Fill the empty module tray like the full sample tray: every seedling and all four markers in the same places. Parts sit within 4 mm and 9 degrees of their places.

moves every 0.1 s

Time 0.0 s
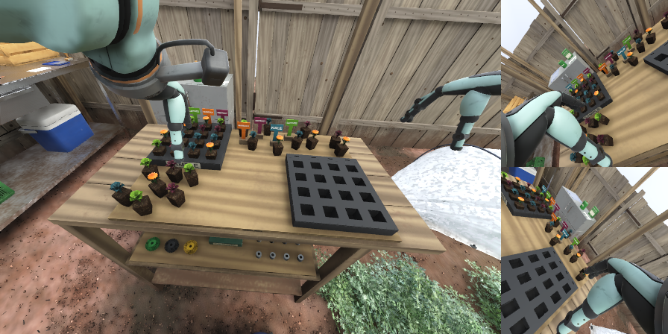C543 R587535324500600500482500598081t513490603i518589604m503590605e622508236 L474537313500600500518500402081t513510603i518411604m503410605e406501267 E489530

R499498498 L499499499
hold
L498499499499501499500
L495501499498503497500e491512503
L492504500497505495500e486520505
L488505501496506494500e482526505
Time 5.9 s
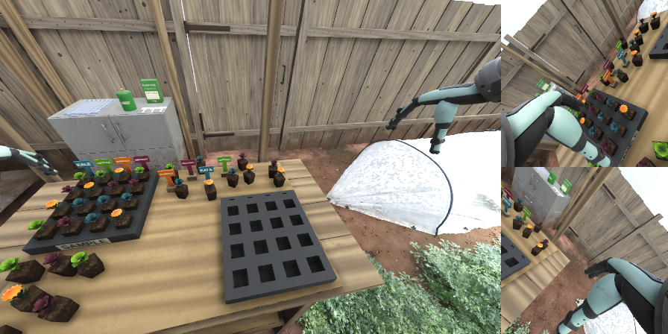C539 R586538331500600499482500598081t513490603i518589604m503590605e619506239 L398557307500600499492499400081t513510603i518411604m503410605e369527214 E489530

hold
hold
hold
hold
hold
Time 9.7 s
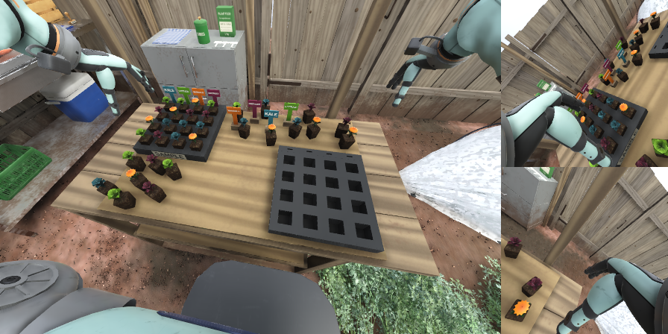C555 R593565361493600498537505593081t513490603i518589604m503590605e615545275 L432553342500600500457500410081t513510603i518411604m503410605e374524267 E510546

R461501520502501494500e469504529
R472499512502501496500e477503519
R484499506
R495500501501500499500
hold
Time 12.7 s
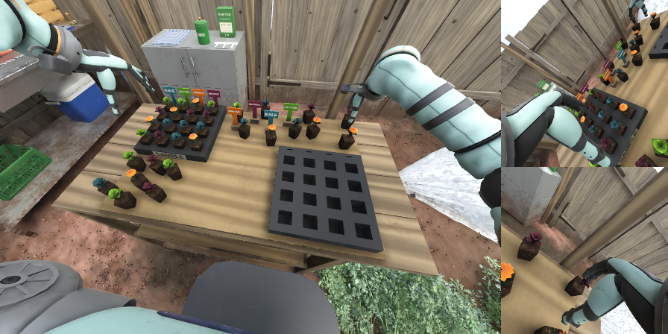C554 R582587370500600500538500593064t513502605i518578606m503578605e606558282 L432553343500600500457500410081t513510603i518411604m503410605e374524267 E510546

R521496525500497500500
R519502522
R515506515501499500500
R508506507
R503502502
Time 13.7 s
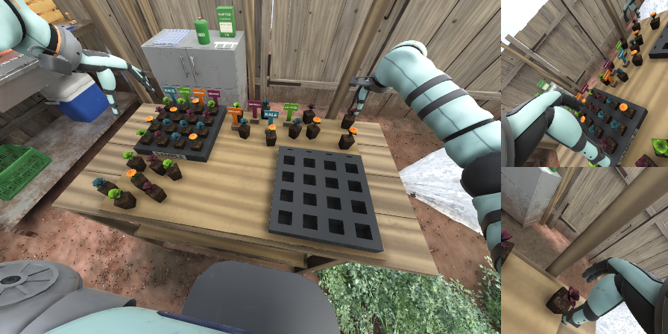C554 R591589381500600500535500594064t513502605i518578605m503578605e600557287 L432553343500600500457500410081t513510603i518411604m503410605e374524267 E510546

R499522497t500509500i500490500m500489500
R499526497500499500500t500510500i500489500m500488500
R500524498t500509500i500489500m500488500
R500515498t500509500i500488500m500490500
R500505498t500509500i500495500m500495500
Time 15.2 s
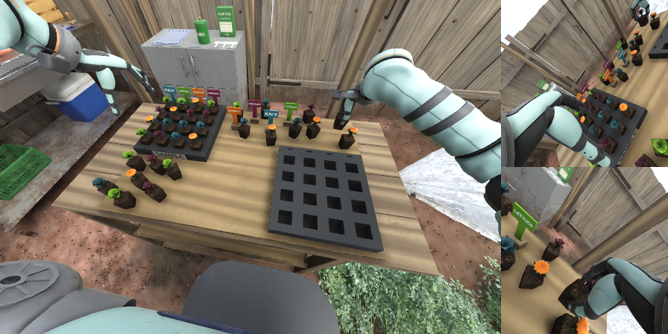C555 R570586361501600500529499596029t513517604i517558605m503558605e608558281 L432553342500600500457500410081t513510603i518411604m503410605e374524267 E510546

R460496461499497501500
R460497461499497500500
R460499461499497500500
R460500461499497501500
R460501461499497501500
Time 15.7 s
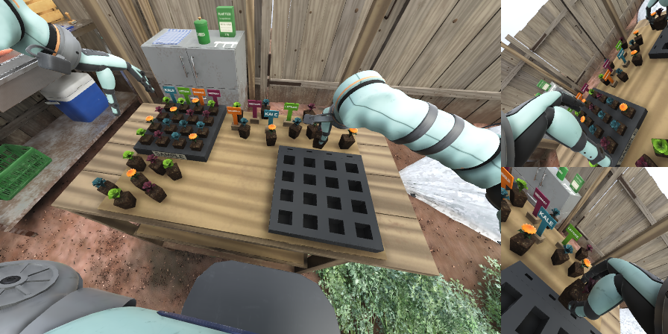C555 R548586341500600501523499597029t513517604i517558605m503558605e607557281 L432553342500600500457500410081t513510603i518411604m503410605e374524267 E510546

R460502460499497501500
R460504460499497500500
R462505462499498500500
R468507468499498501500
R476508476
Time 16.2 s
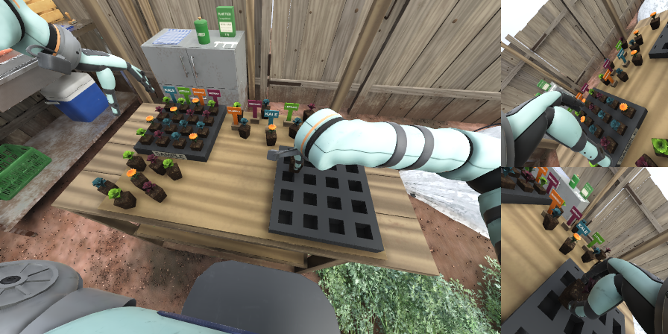C554 R529589322500600500519500598029t513517604i517558605m503558605e599553288 L432553343500600500457500410081t513510603i518411604m503410605e374524267 E510546

R487506486t499510499m500496499
R496503494
hold
hold
R500498499
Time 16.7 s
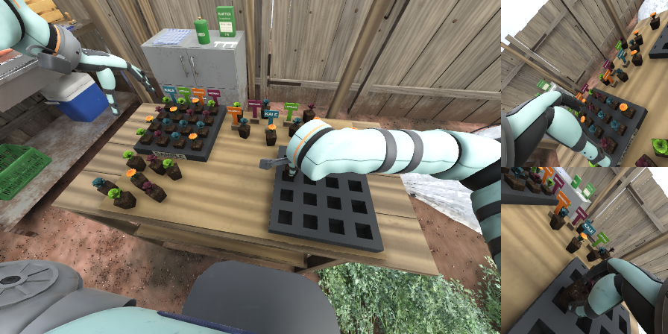C555 R526591320500600499519501598029t512516604i517558605m503558605e596553290 L432553342500600500457500410081t513510603i518411604m503410605e374524267 E510546

Re499505500
hold
hold
R501506499
R501513500
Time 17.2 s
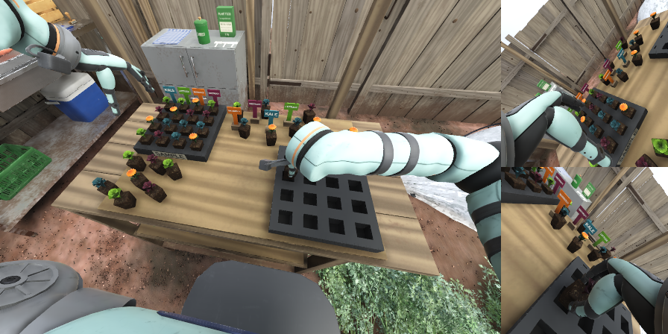C555 R526593320500600499519501598029t512516604i517558605m503558605e596555290 L432553342500600500457500410081t513510603i518411604m503410605e374524267 E510546

R501516500501500499500
R501515499
R500512499t502510498m500496498
R500507499
R501503498
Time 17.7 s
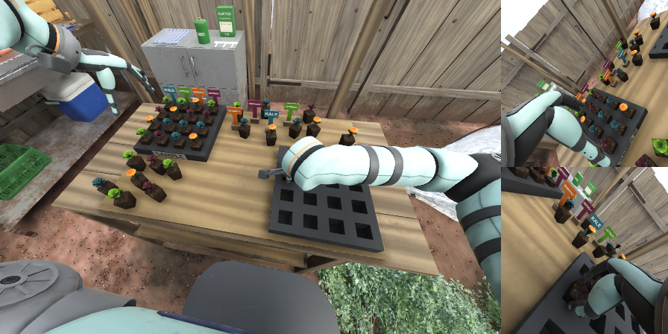C555 R526600320501600500519500598029t513516604i517558605m503558605e596561289 L432553342500600500457500410081t513510603i518411604m503410605e374524267 E510546

hold
hold
Rt500507499i500495499m500497499 L511502501t500498501i500502501m500503500
R501500499t500502500i500498500m500499500 L523505504500501500500t500492501i500508501m500508500
Rt500499500i500501500m500501500 L536509509500502500500t500494501m500501500
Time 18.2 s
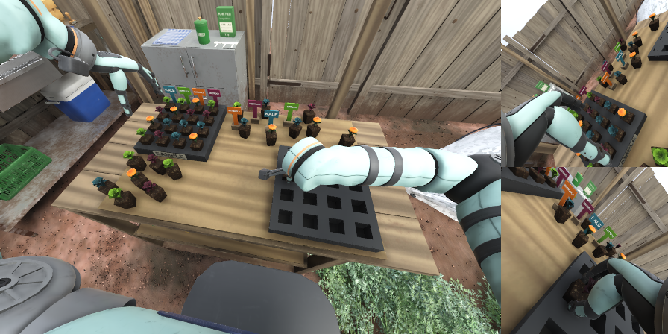C554 R526600321501600500519500598030t513516604i517558606m503558605e596561289 L438555344500600500456500410077t513505604i518417606m504415605e375531274 E510546

R501499499t500499500i500501500m500501500 L546511511500503500500t500488502i500508501m500505500
R501497498t500498500i500502500m500502500 L550511511501504500500t500498500i500501500m500502500
R501493498t500498500i500502500m500503500 L550511510501504500500t500497500i500503500m500505500
R500483499t500495500i500507500m500507500 L549512510501504500500m500505500
R501473500t500490500i500512500m500512500 L548513510500505500500t500493500i500504500m500503500
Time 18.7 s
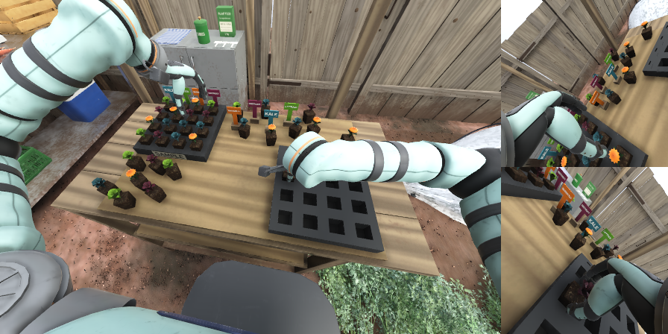C555 R526596320501600500519500598040t513511604i517564606m503564605e595558289 L465562351500600500450500414065t513499605i518423606m504420605e389544298 E510546

R508466503500499501500t500487500i500516500m500515500e507481499 L548513510500505500500t501477499i500514500m500508500
R516464508t500491500e514484494 L549513511501505499500t500498500i500501500m500502500
R528473516500498500500t500496500e521496487 L549513511501505499500t500507499i500496499
R537485522500497500500e525509481 L548514511500505500500m500498500
R541494524500497500500e525516478 L548514511500505500500
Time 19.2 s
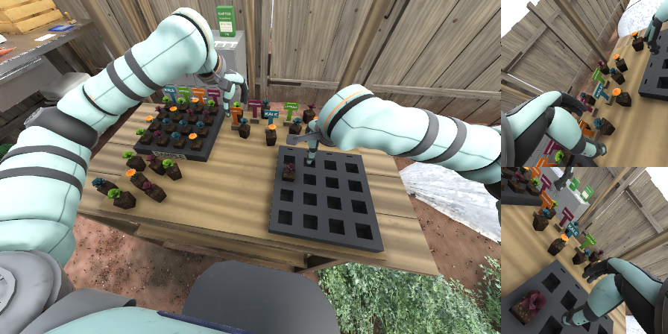C555 R539583329500600499515501599064t513501605i517578606m503577605e604553284 L492570357499600499441499419061t513497604i518423605m504423605e411551314 E510546

R542498525500497500500e522516479 L548514512501505499500
R542500524501497500500e519515480 L547515512501505499500
R541502524501497500500e515514482 L546516511500505499500
R540502525501497499500 L546515511500505499500
R540504524501497499500 L546515512501504499500
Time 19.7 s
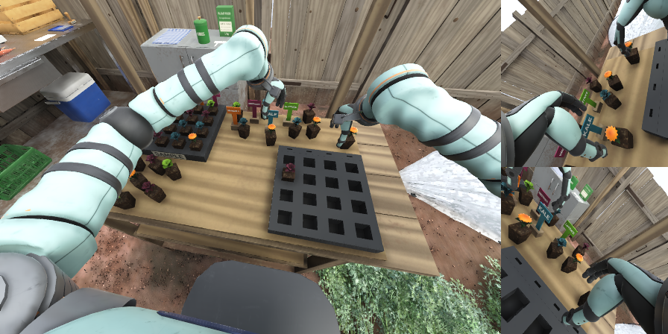C555 R562584343500600500509500600064t513501605i517578606m503577605e614560273 L519579363499600499434499425063t513499604i518423605m504423605e435556320 E510546

R540505524501497500500 L545517512501503499500
R538505524500497500500 L543518512501503499500
R531504519 L534517510501502499500
R523503514501499499500 L524514507501501499500
R512500508 L511509504
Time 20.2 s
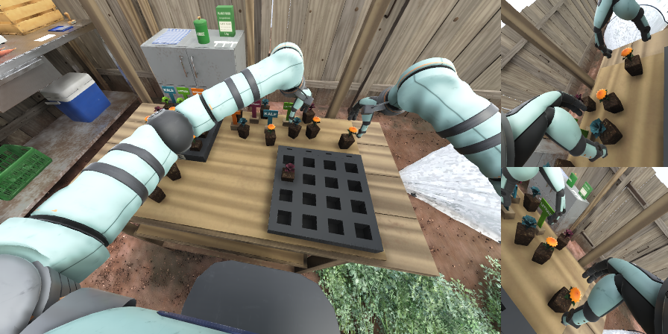C555 R579587354500600500506500600064t513501605i517578606m503577605e616562269 L538587368499600500431499428063t513499604i518423605m504423605e456558318 E510546

R504499503 L502504502500500498500
L498501500
hold
L498499499500500500500
R499498499
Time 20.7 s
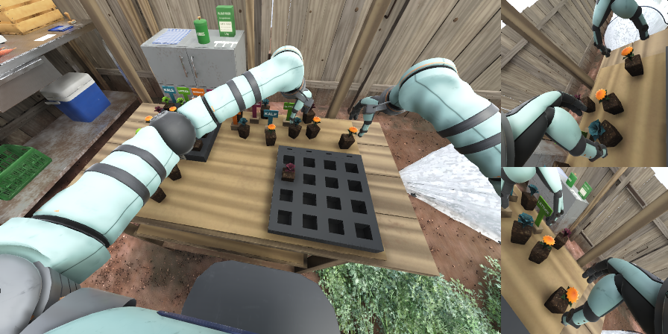C555 R580587354500600500506500600064t513501605i517578606m503577605e616563269 L539588369500600500430500428063t513499604i518423605m504423605e458558318 E510546

hold
hold
R498498499 L497498499
R497498499 L497498500
R497498499
hold
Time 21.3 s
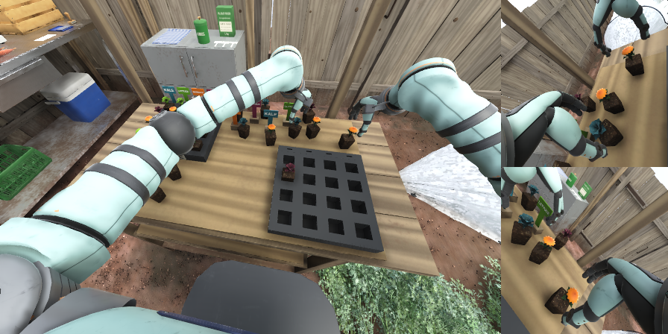C555 R580587354500600500506500600064t513501605i517578606m503577605e616563270 L538588369500600500430500428063t513499604i518423605m504423605e458558318 E510546

hold
R503493491500499500500 L498510498t500497500i500503500m500502500
R509488481 L498521498t500491500i500509500m500507500
R515483471500498500500 L498525498t500486500i500514500m500512500
R519479463500497500500 L498523498t500487500i500513500m500512500
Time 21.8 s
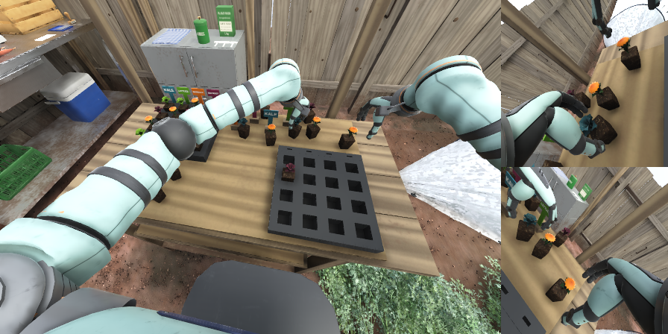C555 R584583347500600501504499600064t513501605i517578606m503577605e622560263 L538596369500600500430500428048t513491604i518431605m504429605e457563317 E510546

R520478460499496500500 L498515498t500488500i500511500m500512500
R520477460499495500500 Lt500495500i500504500m500505500
R520477460499495500500e517481460 Lt500503500i500499500m500505500
R521477459499496500500e514480458 L499496499t500499500i500502500m500501500
R522477460499496500500e511475455 L499487499t500493499i500505499m500501499
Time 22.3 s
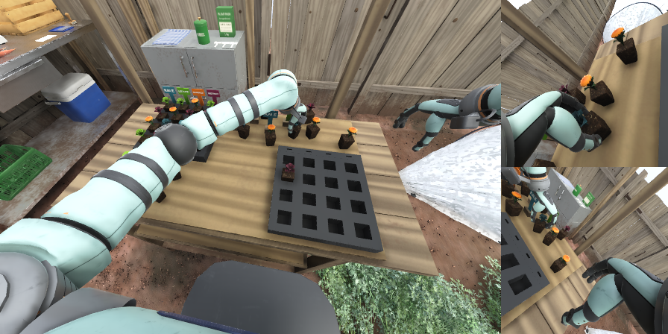C555 R595572326500600501496499600064t513501605i517578606m503577605e632549240 L538600369500600500430500428034t513485605i518439605m504439606e457565317 E510546

R520478461499497501500 L500477497500501500500t501488498i500507499m500501499
R516481468499498500500 L504471484500505500500m500502499
R511486476500498500500 L510469469501510499500t501489498i500507499m500505499
R505492487500499500500 L515476459500514500500i499508499
R501496495 L518485453499517500500
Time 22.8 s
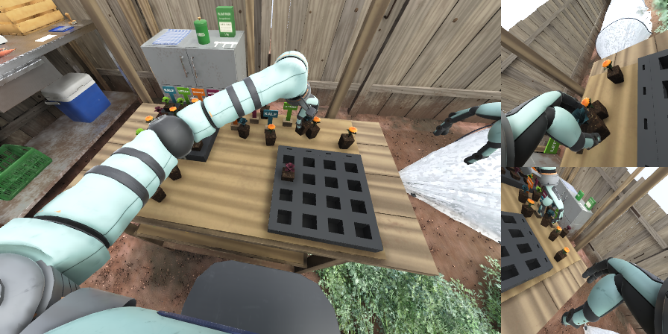C554 R603564312500600501492499600064t513501605i517578606m503577605e633535222 L541588360500600501423501436029t513482604i518440605m504440605e456561319 E510546

L519492454499519500500
L518495455500519500500
L516496456500519500500
L515497456499519500500
L515499457499519500500
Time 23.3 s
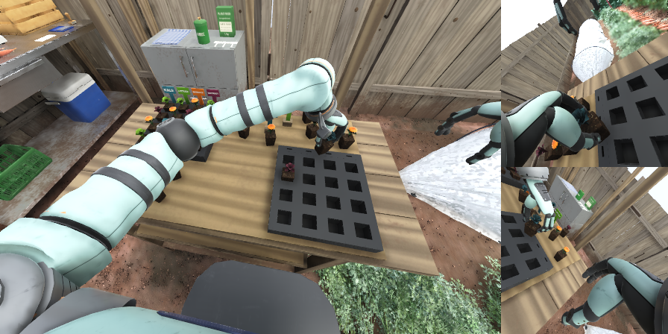C555 R603563312500600500492500600064t513501605i517578606m503577605e633534221 L552585333500600501405500469029t513482604i517441605m503440605e460562317 E510546

L516500458500519500500
L517501456499519500500
L517502455499519500500
L518503453500518499500
L518505452500516499500
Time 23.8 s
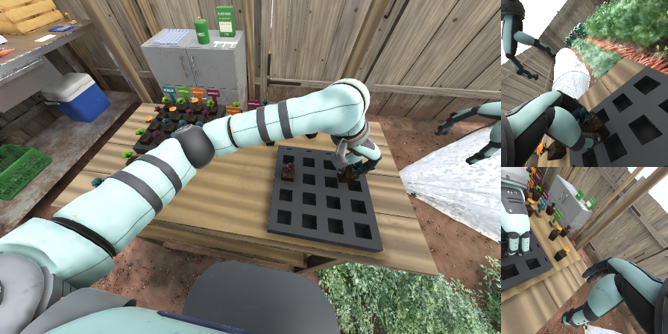C555 R603564312500600500492500600064t513501605i517578606m503577605e633534221 L562587309500600500400500505029t513482604i517441605m503440605e469564314 E510546

L515507459500513500500
L510508470499509500500
L505506483
L501502494500501500500
L499500498
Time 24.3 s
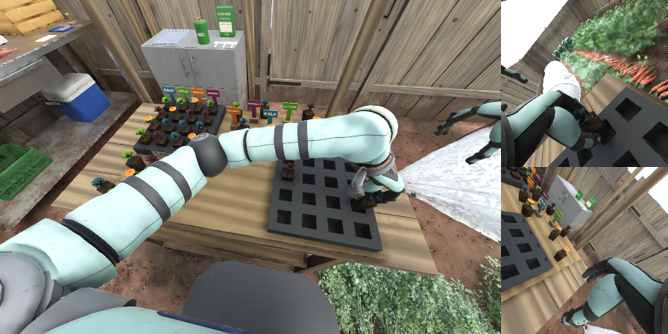C554 R603564312500600500492500600064t513501605i517578606m503577605e633534222 L567591296500600500402500519029t513482604i517441605m503440605e475567310 E510546

hold
hold
hold
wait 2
R499499498
hold
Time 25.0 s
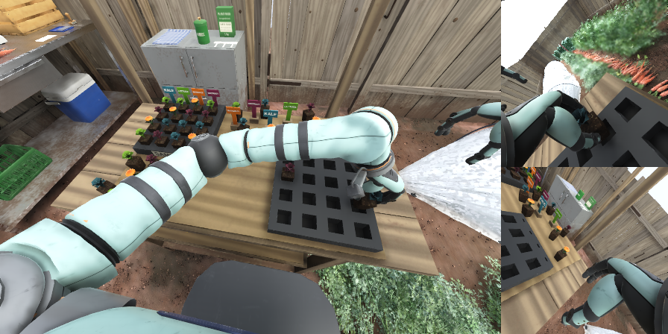C555 R603564312500600500492500600064t513501605i517578606m503577605e633534221 L567591295500600500402500519029t513482604i517441605m503440605e475567310 E510546

Lt500490498i500507498m500503499
hold
hold
L499498498
L500499496
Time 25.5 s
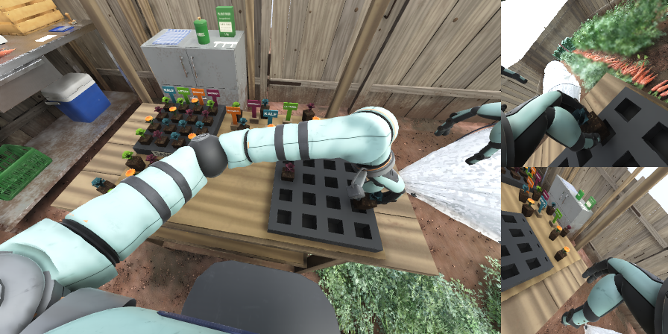C555 R603564312500600500492500600064t513501605i517578606m503577605e633534221 L567591295500600500402500519029t513482604i517441605m503440605e475567310 E510546

L500502497
L499505498
L498506499
L498506499e500509496
L499506500
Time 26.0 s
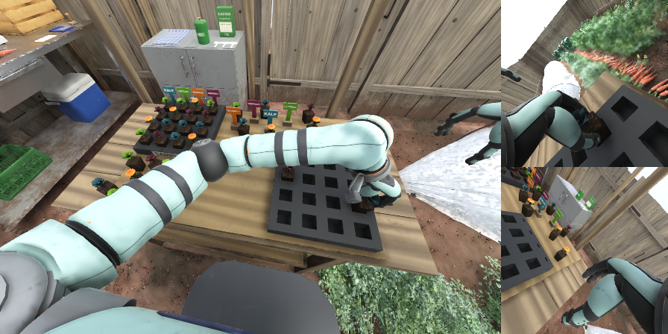C554 R603564312500600500492500600064t513501605i517578606m503577605e633534221 L568595295500600500402500519029t513482604i517441605m503440605e475570309 E510546

L499507501
L499507501
L499507501
L499507501
L499506501
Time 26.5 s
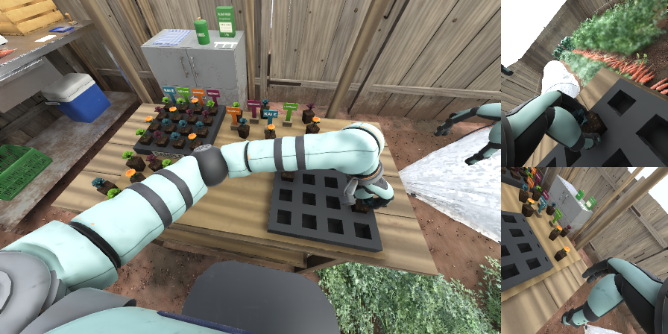C554 R603564312500600500492500600064t513501605i517578606m503577605e633535221 L568600296500600500402500519029t513482604i517441605m503440605e475573308 E510546

hold
L499500499
hold
hold
R495502507 Lt500492499i500505499m500502500
R490506517500501500500 L499501499t500497500i500502500m500501500
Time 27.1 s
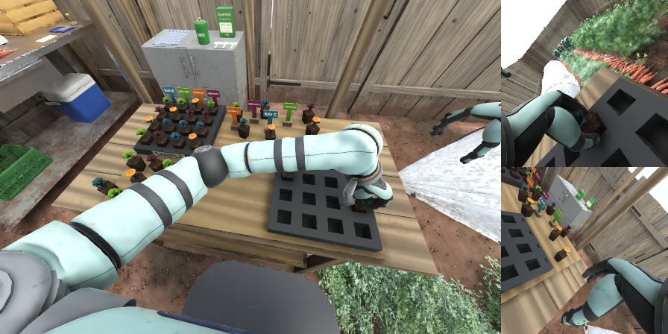C554 R602565314500600500492500600064t513501605i517578606m503577605e633535223 L568600296500600500402500519029t512482604i517441605m503440605e475573308 E510546

R484510528500502500500 L499500500t500501500i500499500m500499500
R479514536500503500500 L499499500t500501500i500499500
R476515540500504500500 L499497500t500502500i500498500m500498500
R475515539501504500500 L499493499t500502500i500498500m500497500
R476516538501505499500 L498482498t500504500i500495500m500495500
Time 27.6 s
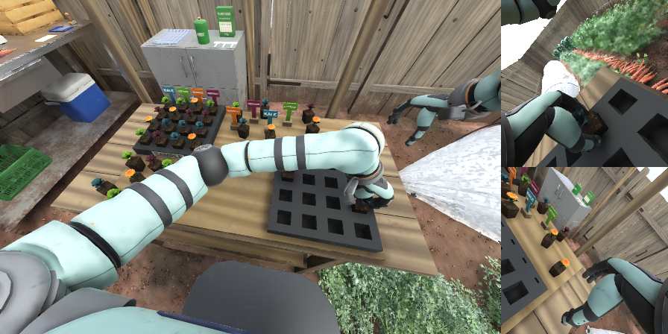C555 R592573332499600499497501600064t513501605i517578606m503577605e630549248 L568599296500600500402500519034t512485605i517439605m503438605e475573308 E510546

R477517538501505499500 L497471499500499499500i500495500
R478519537501504500500 L490465508500496499500m500497500
R479521535501504500500 L481465517500493500500
R483519528501503500500 L472473525500489500500
R488516519 L466482532500486500500
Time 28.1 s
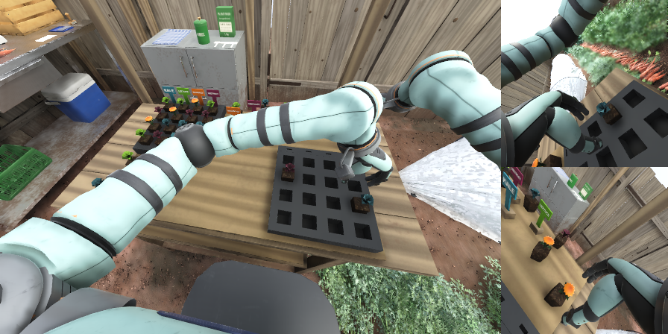C555 R581585353500600499505501600064t513501605i517578606m503577605e619558268 L559583305501600500400501505042t512488605i518434605m503434605e469563314 E510546

R494511509501501500500 L465488533500484500500
R498504502 L465492532500483500500
R499500499 L467494531500483501500e470499506
L468495530500482501500
L469496529500482500500
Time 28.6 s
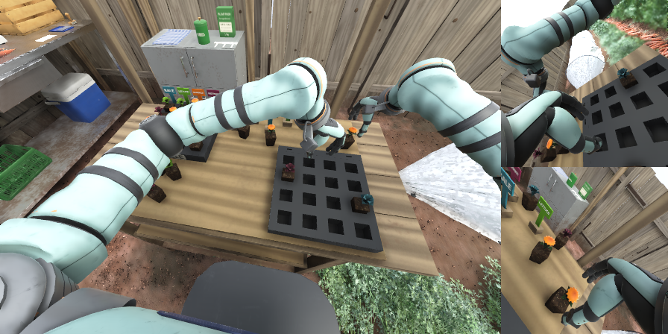C554 R580587355500600500505500600064t513501605i517578606m503577605e617561270 L541580323500600500404501472042t512488605i518434605m503434605e451561319 E510546

L470496528500482500500
L471496527500482501500
L472497527500483501500
L472497526500483500500
L472497526501482500500
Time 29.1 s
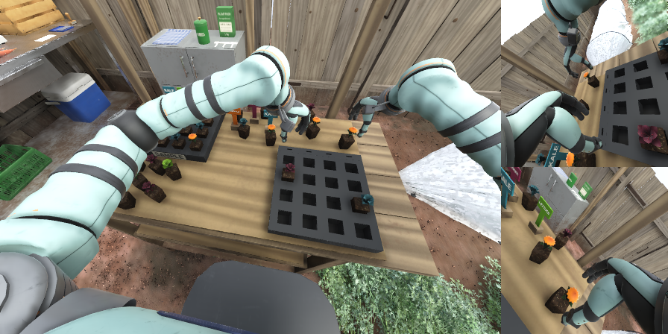C555 R580587354500600500505500600064t513501605i517578606m503577605e617561269 L526578338500600500418500442042t512488605i518434605m503434605e437558320 E510546

L472498526501482500500
L471498527500482500500e484499498
L471498527500482500500
L471499528500482501500
L470500528500483501500
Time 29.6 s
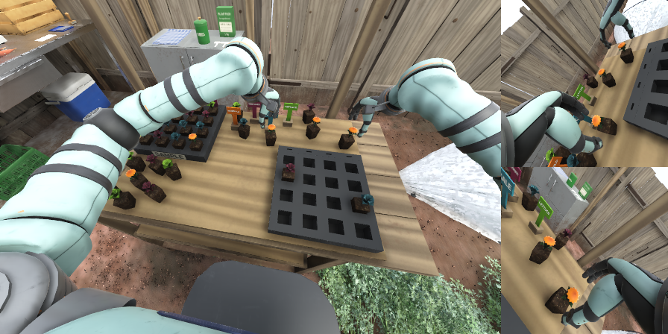C555 R580587354500600500505500600064t513501605i517578606m503577605e617561269 L510578354500600500443500418042t512488605i518434605m503434605e428556319 E510546

L469500529501483500500
L467500531501482500500
L465501533500482500500
L464502534500483500500
L464503534501485500500
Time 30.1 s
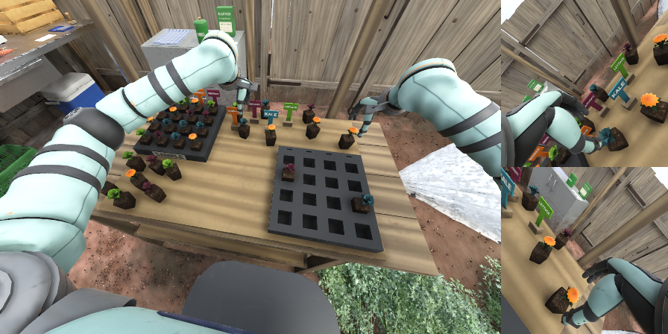C555 R580587354500600500505500600064t513501605i517578606m503577605e617561269 L492580373500600499473500404042t512488605i518434605m503434605e421554317 E510546

L471505528501489501500
L478506520501493501500
L488504510501496500500
L496501502
L499499499
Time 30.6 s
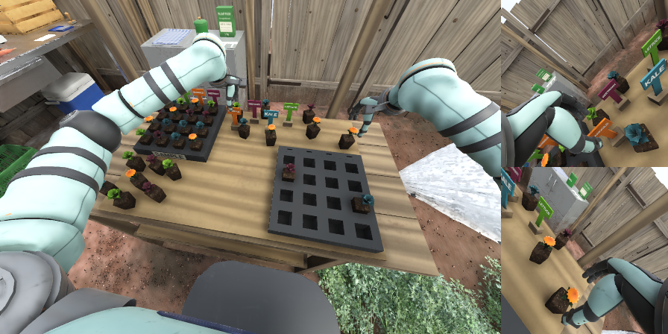C555 R580587354500600500505500600064t513501605i517578606m503577605e617561269 L484583381500600500482500402042t512488605i518434605m503434605e419555316 E510546

L500499499
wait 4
L500498498
L501498498
hold
hold
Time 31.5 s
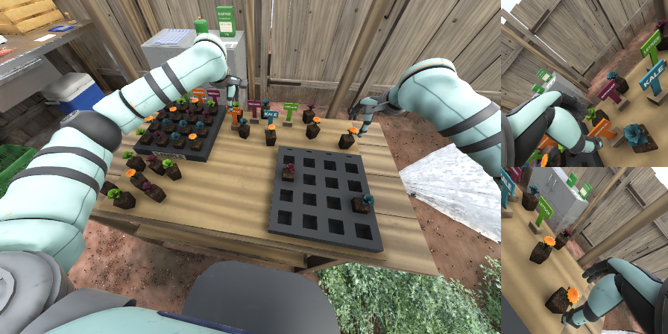C555 R580587354500600500505500600064t513501605i517578606m503577605e617561269 L484583381500600500482500402042t512488605i518434605m503434605e419555316 E510546

hold
R499511499t500505500i500496500m501494500
R499524498t500511500i500490500m501489500e496519498
R499529498t500511500i500489500m500488500e496521496
R499527498t500511500i500489500m500488500
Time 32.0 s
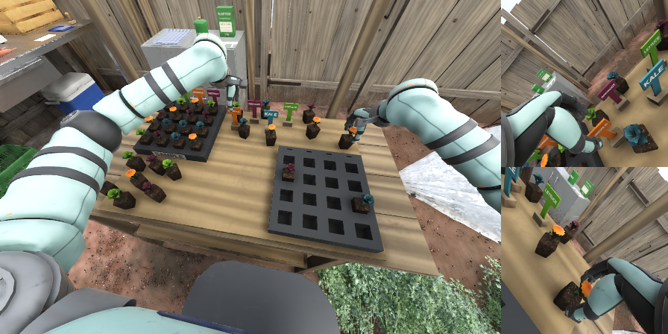C555 R580598354500600500505500600044t513511605i517568606m503566605e616567268 L484583381500600500482500402042t512488605i518434605m503434605e419555316 E510546

R499517498t500510500i500489500m500490500
R500506498t500509500i500495500m500495500
R500499499t500503500i500495500m500499500
R500496499t500501499i500497499m500499499
R499490499t500505498i500494498m500497499
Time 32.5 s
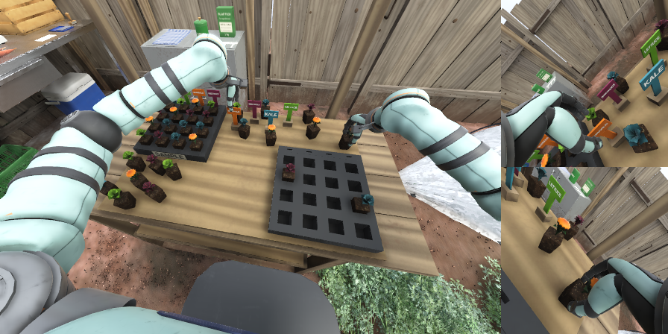C555 R580600354500600500505500600032t513516605i517560605m504560605e616569267 L484583381500600500482500402042t512488605i518434605m503434605e419555316 E510546

R497482497t501510498i500493498m500496499
R490475487500502500500i500495499
R481473477500504500500t501511498i500494499m500496499
R475478469500505500500i500493499
R472485465500505500500
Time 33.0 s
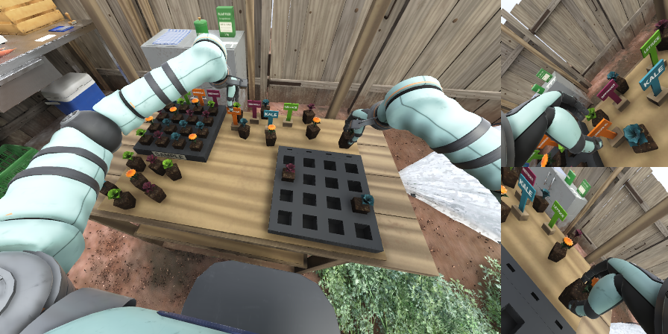C555 R571589344500600501511499599029t513518604i518559605m503559605e618563267 L484583381500600500482500402042t512488605i518434605m503434605e419555317 E510546

R470492463499506500500m500496499
R470497464499506501500
R476503471499504501500
R483507480499502500500
R491506489
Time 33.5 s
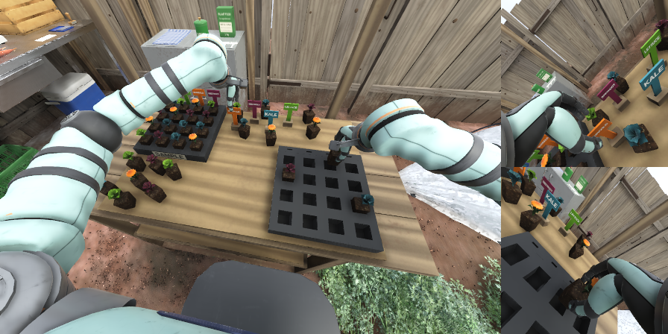C554 R559590329500600500519500598029t513518604i518559605m503559605e618561268 L484583381500600500482500402042t512488605i518434605m503434605e419555317 E510546

R497503495
hold
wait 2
R499498499
R499499499 Lt500496500i500502500m500503500
R499505500499500498500 Lt500494500i500505500m500505500
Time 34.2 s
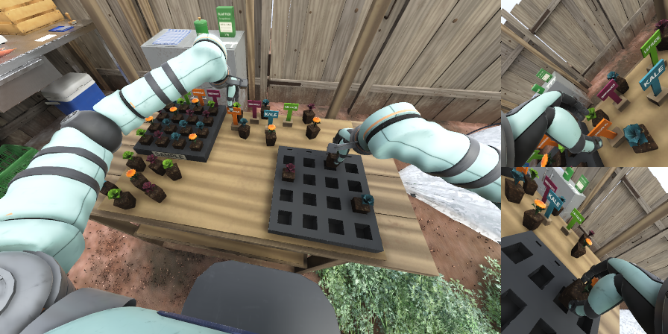C555 R559591329500600500519500598029t513518604i518559605m503559605e618561268 L484583381500600500482500402041t512488605i518434605m503434605e419555317 E510546

R499512500498499497500 Lm500505500
R499514500499499497500 Lt500495500i500504500m500505500
R499514500 Lt500496500i500504500m500505500
R499511499 Lt500496500i500504500m500504500
R500507499 Lt500498500i500501500m500501500
